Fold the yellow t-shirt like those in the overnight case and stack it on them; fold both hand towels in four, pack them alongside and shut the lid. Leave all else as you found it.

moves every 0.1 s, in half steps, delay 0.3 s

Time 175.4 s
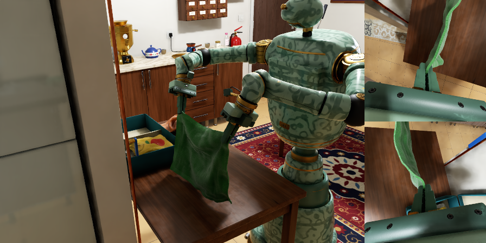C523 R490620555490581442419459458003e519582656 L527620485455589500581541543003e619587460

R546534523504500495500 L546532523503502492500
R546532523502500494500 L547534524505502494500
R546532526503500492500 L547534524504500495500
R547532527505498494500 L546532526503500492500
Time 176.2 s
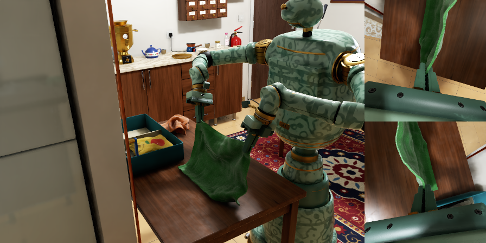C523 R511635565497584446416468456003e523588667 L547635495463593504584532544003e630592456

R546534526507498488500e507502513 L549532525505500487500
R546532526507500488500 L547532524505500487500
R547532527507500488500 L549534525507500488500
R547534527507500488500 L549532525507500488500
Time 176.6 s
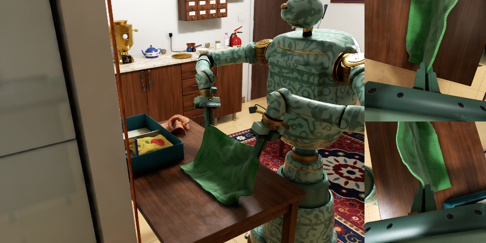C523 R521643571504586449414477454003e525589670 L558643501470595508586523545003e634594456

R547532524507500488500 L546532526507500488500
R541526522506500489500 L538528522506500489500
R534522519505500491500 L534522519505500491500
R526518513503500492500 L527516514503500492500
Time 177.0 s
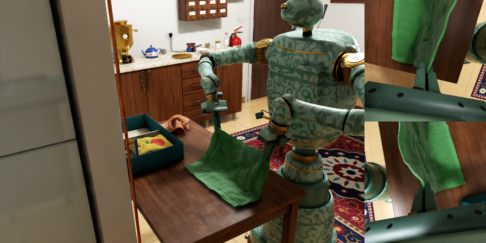C523 R531651576512588453412487454003e527591673 L568650506479597512588513546003e638596456

R518512509502500494500 L520512510502500494500
R509506505502500497500 L509506505502500497500
R503502502
hold
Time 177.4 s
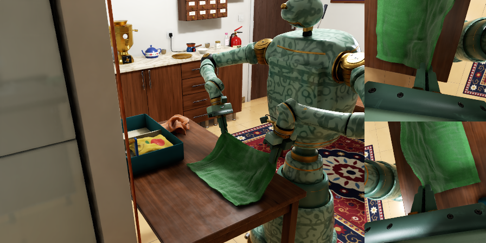C523 R538655579517588456412494454003e528593675 L575655510485598515588506547003e639598456

hold
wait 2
R495498496 L497500498
R488498493503500500500 L491500493500500497500
R481500488507500501500 L484500488499500494500
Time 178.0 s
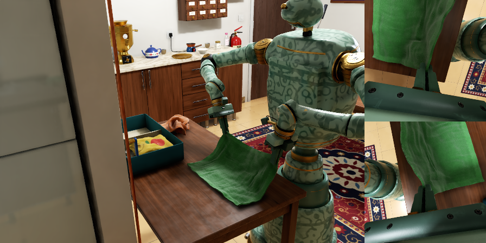C523 R538656580518588456412495454003e528593675 L575656510486598516588505547003e639598456

R477500484509500502500 L478500483499500494500
R468500480510500500500 L473500479499500494500
R463500479512500501500 L469500475499500494500
R460502476512500501500 L467504474498500493500
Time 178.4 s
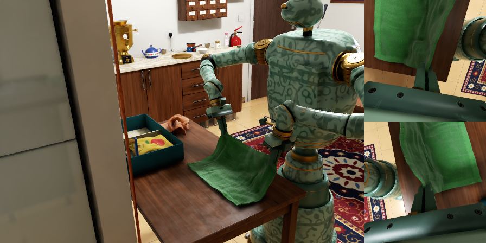C523 R535656578517590459412496453003e526593670 L573656508488598516588503547003e636598457

R461504475512500501500 L466508476498500493500
R463508476513500500500 L467512477499500494500
R462512478513500500500 L467514477499500494500
R462514478512500501500 L467514477499500494500
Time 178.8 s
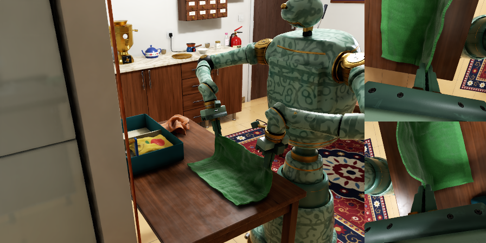C523 R527656573517593467412499453003e522592661 L566657503493599515588500547003e630597458

R464514477510500500500 L467516477499500494500
R464516477510500500500 L467516477499500494500
R464516477512500501500 L469518478499500494500
R466520478510500500500 L469522481501500496500
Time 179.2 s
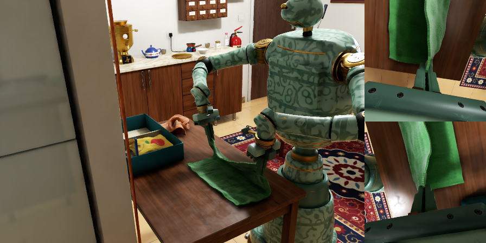C523 R518659568517595475412504453003e519593650 L558660497497599514588496547003e624599461

R468524480508500499500 L472524483501500496500
R470528484508500499500 L475526483501500496500
R471530485508500499500 L474528482501500493500
R472532483507500498500 L475530483501500493500
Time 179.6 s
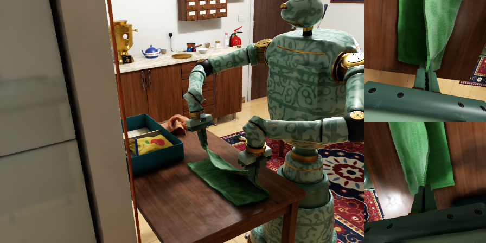C523 R511663563518597483412508453003e518594639 L551664493502599515588492546003e618601464

R472532483507500498500 L475530486501500496500
R475534486507500498500 L477532487501500496500
R478534486505500497500 L481534488501500496500
R483534489 L485532490
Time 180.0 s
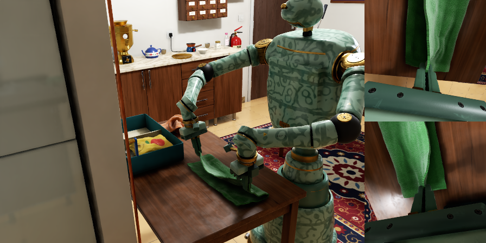C523 R504670560520597489412513454003e520598629 L545671489507599516588487546003e611604469

R488528493501500498500 L488526493501500498500
R492520497501500498500 L492518497
R494514498501500498500 L496512499
R497506498 L497506500
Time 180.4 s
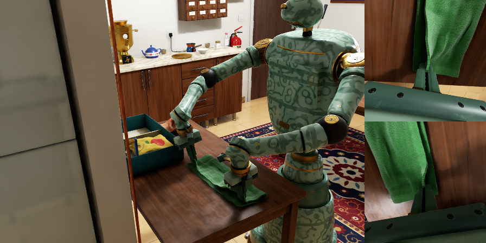C523 R499678557522597492413516454003e523602619 L541678486509598517587484546003e605607475

R500502500
L502500501501500498500
hold
hold
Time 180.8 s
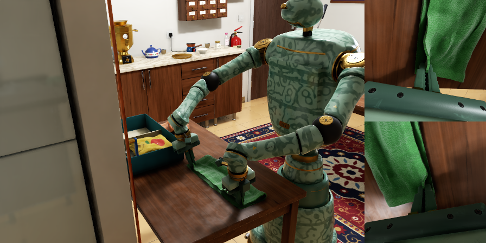C523 R498681556523597493413517454003e524603617 L540681486510598517587483546003e604608477

R494498498497500510517 L498498499494500511517
R491498495493500522529e485488532 L497498498488500521529
R489498494489500527500e485486539 L494498495487500523500
R488498493487500523500 L489498494487498523500
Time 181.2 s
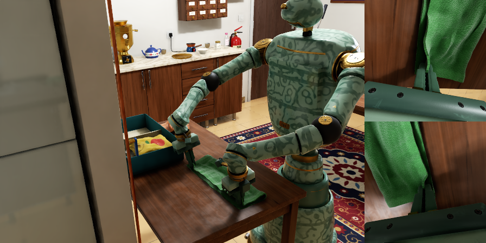C523 R498681556522597492413516454006e524603618 L540681486509598517587484546006e606608476

R483500492489500517500 L483498492491498518500
R480498490493500512500 L480498490493500512500
R479498488494500511500 L479500488494500511500
R479498488495500509500 L480500490495500509500
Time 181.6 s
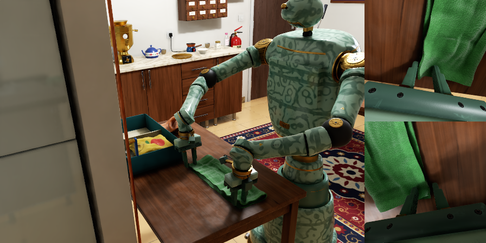C523 R495681555505599485412497454032e522601624 L538681485492599507588503547032e612609472

R480498490495500509500 L481498488495500509500
R482494491495500509504 L480492490495500509504
R489474494 L488474493
R497452498499500502504 L497452498498500503508
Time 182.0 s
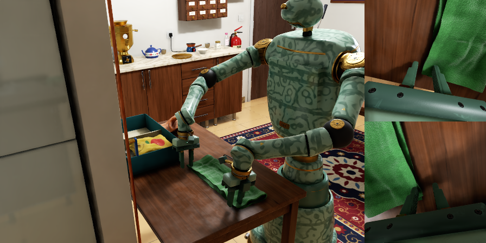C523 R490681552497598481412488454032e522602624 L533681482485599504588512547032e611609472

R500442500 L500442500499500502500
R502444501 L502444501
R503462502 L503466500501496498500
R507480508 L504486501501490498500
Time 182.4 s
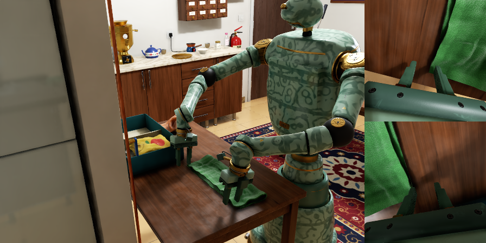C523 R488674551494598479413484454040e520598626 L531674481481598501587516546040e612605470

R511484511 L508498503501484498500
R515480517501500498503 L509496505502478497500
R520474520502500497500 L513494505502472497500
R523470523 L515494504502468497503
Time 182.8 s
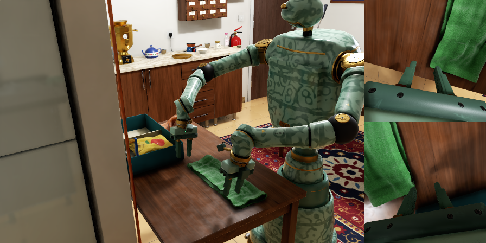C523 R489666552494598479413484454040e519594629 L531667481482598501585515551040e612603468

R523468523502500497500 L515494504502466497500
R523470523501500496504e493474528 L515494504504466495500
R523470526501500496500 L515494507504466495500
R523470526 L515496507502466497500
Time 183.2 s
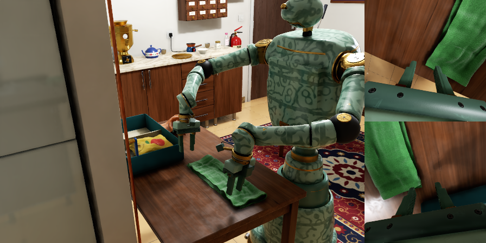C523 R493661557495598480412486454043e518590635 L534667482484599499572512569043e613602467

R524468524502500497500 L516494505502466497500
R524470524502500497503 L515494504504466495503
R523472526502498497500 L513494505504466495500
R522472527502498497500 L515494507501466496500
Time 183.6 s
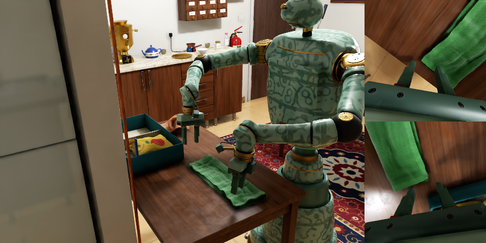C523 R498654562497598481412488454047e517585642 L537666483486599498552509585043e614601466

R523476529502500497500 L516494505501466496500
R525480530501500496500 L516494505504468495500
R524482534502500494500 L515494507504468495500
R524484534 L513494505502466497500
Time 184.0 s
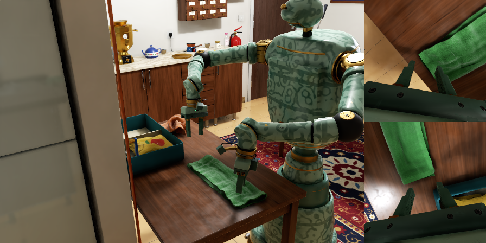C523 R503648567499598482412491453050e517582648 L540664484490599496528506596046e614600466

R524484534502500497500 L513494505502466497500
R526484535502500497500 L515494507504466495503
R526484535504500495500 L516494505504466495500
R526484535 L516494505502466497500
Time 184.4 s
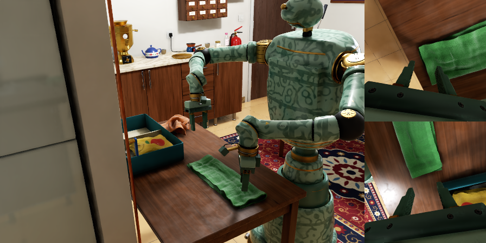C523 R509644574502599483412494453050e518579655 L543663485494600497503503600046e615598465

R524484534502500497500 L515496507502466497500
R524484534501500496500 L515496507502466497504
R522486530501500496500 L513494505502470497500
R517490526502500497500 L509494505502476497500
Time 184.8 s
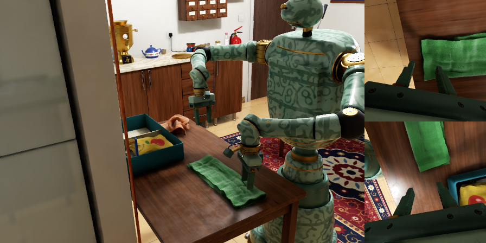C523 R514641582504599485412497453050e520577662 L547662487497600498477501597046e616597464

R514492518 L508496503502482497500
R510494513 L506498502501488498500
R505496507501500498500 L504500501500494500500
hold
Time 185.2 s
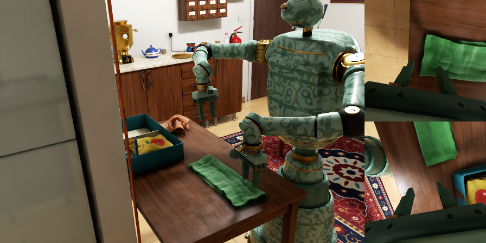C523 R518638588506599486411499454050e522576667 L549662488499600499457500590050e616596463

hold
hold
hold
L502498497 B500498500
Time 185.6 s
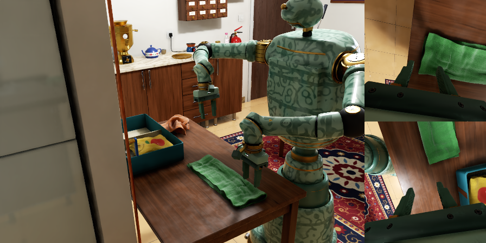C523 R519638589507599486411500454050e522576668 L550662488500600500453500588050e616596463

L505498494 B500496500
L506498492 B501495500
L509498489 B501493500
L512500484 B501491500
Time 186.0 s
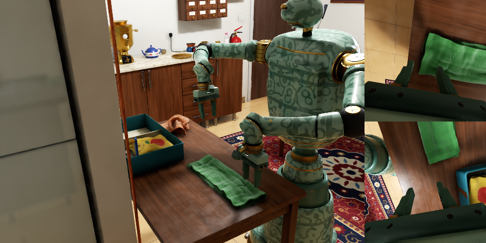C523 R519638590507599486411500454050e522576669 L550661488500600500453500588050e617595463

L514500483 B500489499
L513498480 B501488499
L514498478 B501487500
L516500477 B501486500
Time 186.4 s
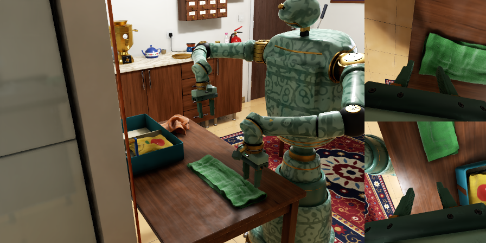C523 R517638593507599486411500454050e520576672 L550662488500600500453500588050e617595465

L517500475 B501485499
L518498474 B501485499
L518498474 B501485499
L519500472 B501484500
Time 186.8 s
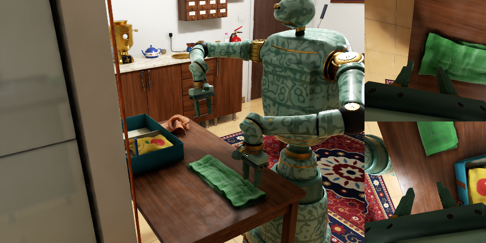C523 R514638598507599486411500454050e517576677 L550662488500600500454500589050e618595468

L518500474 B501484500
L519498476500498500500 B501485499
L519498476 B502485499
L517500475 B502485500
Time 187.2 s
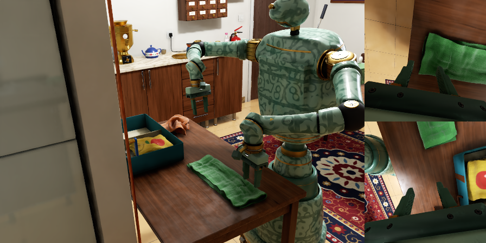C523 R510638604507599486411500454050e513576683 L550661488500600500454500589050e619594472

L516500477 B501486500
L514500478 B501488499
L514498483 B501489499
L512500481 B500490500
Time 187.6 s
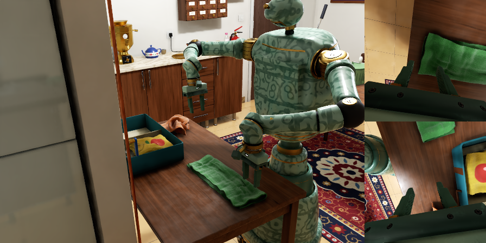C523 R506638610507599486411500454050e510576689 L550662488500600500453500588050e620594476

L510500485 B500492500
L507498491 B501494500
L506498492 B501496500
L504500495 B500497500
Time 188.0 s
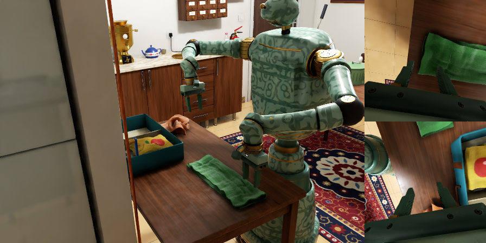C523 R504638614507599486411500454050e508576693 L550661488500600500453500588050e620593479

hold
hold
hold
hold
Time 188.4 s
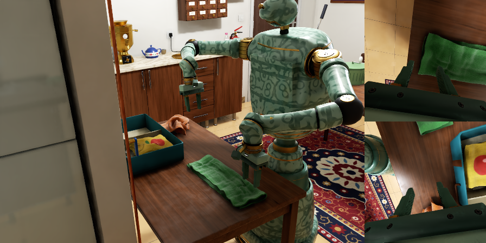C523 R503638615507599486411500454050e507576694 L550661488500600500453500588050e620593480

L500506500
L499514502502500501500
L497526500503500502500
L496534499506500502500
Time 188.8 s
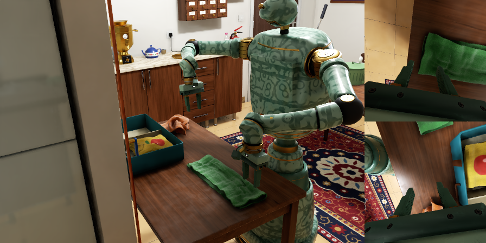C523 R504638615507599486411500454050e507576694 L550662488500600500453500588050e620593480

L496542499506500502500
L494548501505500504500
L496552499505500504500
L497552500
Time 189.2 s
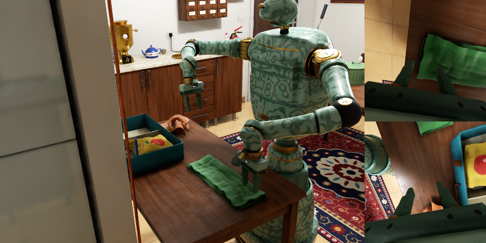C523 R504638615507599486411500454050e507576694 L549669488499600504453496588050e619597482

L500544500502500501500
L502536501
L500526500
L500518500
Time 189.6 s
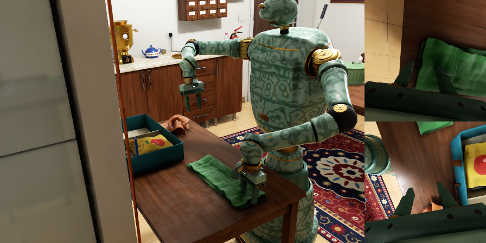C523 R503638615507599486411500454050e507576694 L548681488497600506453493588050e618602484

L502510501
hold
hold
L498508506498500499491
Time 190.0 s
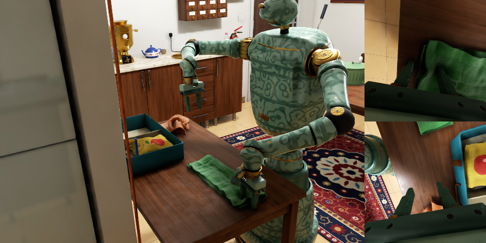C523 R504638615507599486411500454050e507576694 L548684488496600507453492588050e617604485

L496508512498500499484
L497510510
L498510509498500499490
L496510515498500499490
L495510516498500499490
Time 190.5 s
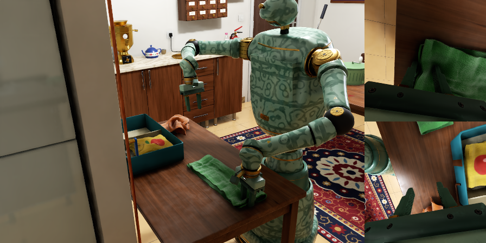C523 R504638615507599486411500454050e507576694 L547684489496600507453492588034e617604485

L496510515500500497490
L501510506500500497493
L503512502498500499493
L503512500
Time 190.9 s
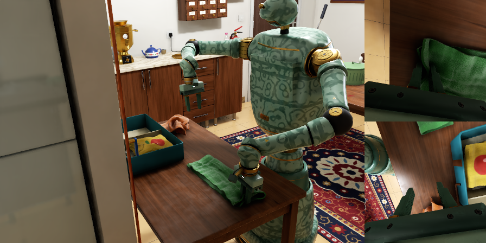C523 R504638615507599486411500454050e507576694 L546684492496600506453492588013e615605485

hold
hold
hold
hold
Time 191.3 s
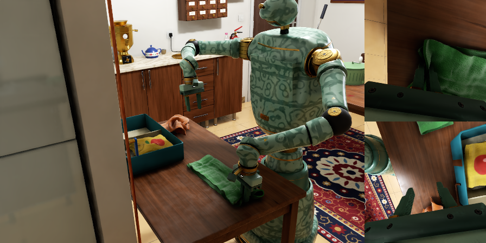C523 R504638615507599486411500454050e507576694 L545684492496600506453493588007e615605485

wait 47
L502504501
L502496504
L498484509497500498500
L496470512495500496500
L492458517495500496500
L488452519494500498500
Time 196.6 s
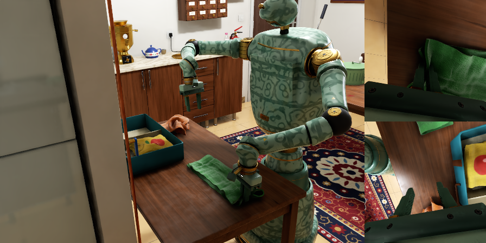C523 R503638615507599486411500454050e507576694 L545682493497600505453494588006e615604485

L487452523494500498500
L486452527495500496500
L484452530495500496500
L483454532495500496500
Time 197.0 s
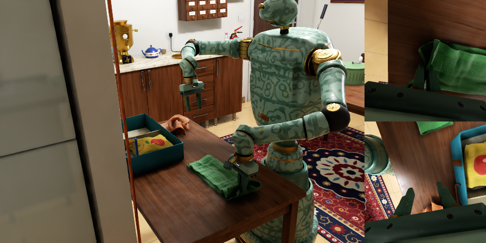C523 R504638615507599486411500454050e507576694 L543672497499600501453498588006e612600484

L481458534495500496500
L480462535494500498500
L479464537494500498500
L478468538495498496500
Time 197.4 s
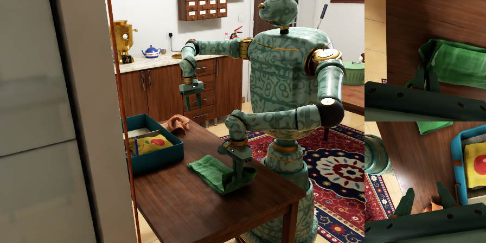C523 R504638615507599486411500454050e507576694 L539662504501600497453503588006e606596485

L478470541495498496500
L478474541495500496500
L477478543492500497500
L475482544492500497500
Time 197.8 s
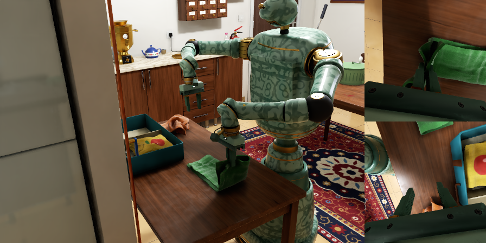C523 R504638615507599486411500454050e507576694 L534655513503600493452507587006e598592488

L474486546495500496500
L474490546495500496500
L475494544494500498500
L475498544494500498500
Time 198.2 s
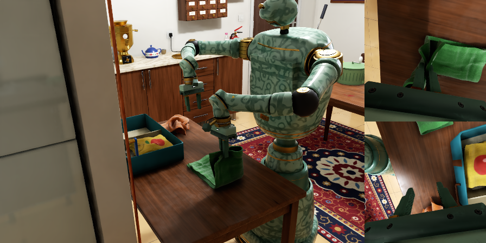C523 R504638615507599486411500454050e507576694 L528651522506599489452513587006e588589494

L475504544494500498500
L474506546496500499500
L475510544496498499500
L478516541494498498500
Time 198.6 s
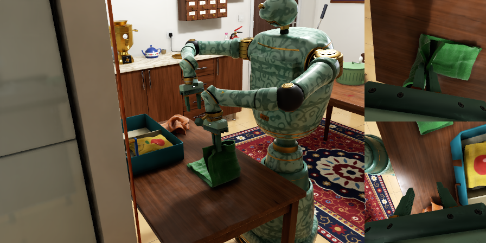C523 R504638615507599486411500454050e507576694 L523651532508598485453517586006e578587502

L478520541494500498500
L479522540495500496500
L480526538495500496500
L482530536494500498500
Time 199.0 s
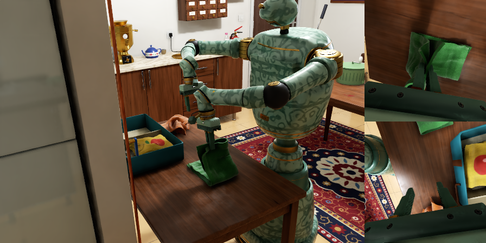C523 R503638615507599486411500454050e507576694 L517654542510598481452521585006e571589512

L482532536494500498500
L483536535494500498500
L484538530496500499500
L485540526496500499500
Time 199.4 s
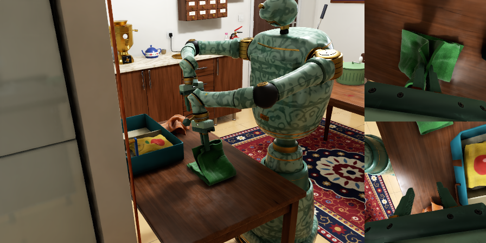C523 R504638615507599486411500454050e507576694 L513661550513596477453526584006e565593524

L486542525494500498500
L489544524494500498500
L491538518496500499500
L493532512496500499500
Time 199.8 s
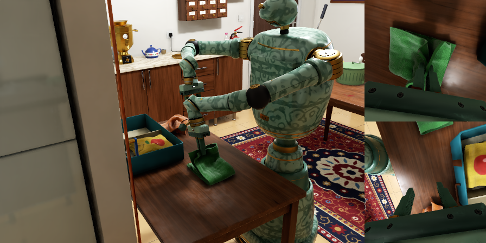C523 R504638615507599486411500454050e507576694 L509670556515595473453531583006e562598537

L495524509
L498516506497500500500
L500508503
hold
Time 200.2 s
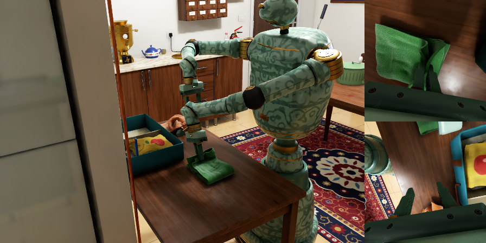C523 R503638615507599486411500454050e507576694 L508678559516594471453534582006e562603548

hold
hold
hold
L497498508514500508516
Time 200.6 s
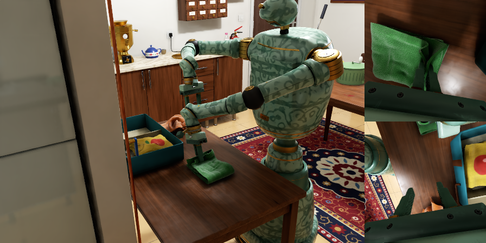C523 R504638615507599486411500454050e507576694 L508679559516594470453534582006e562603550

L493496515526500515528
L495496516532500517500
L496498518533500516500
L494498523526498513500
L491498528518498509500
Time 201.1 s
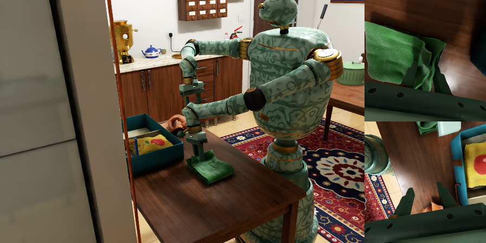C523 R503638615507599486411500454050e507576694 L507678561509598482451520585034e564603538

L489500530514500508500
L491500528514500508500
L491500528515500507500
L491496528512500507503
